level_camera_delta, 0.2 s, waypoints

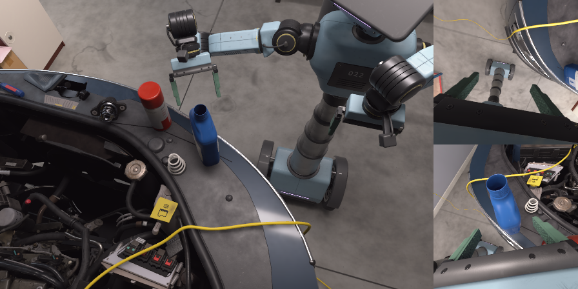R -93 779 559, 15 75 -64, -98 1 -21, 110. L 307 690 370, 0 100 0, -96 0 28, 110. Camera 2163, -4 89 46, 100 5 0

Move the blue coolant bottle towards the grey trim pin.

R495512492494493499500 L500500501
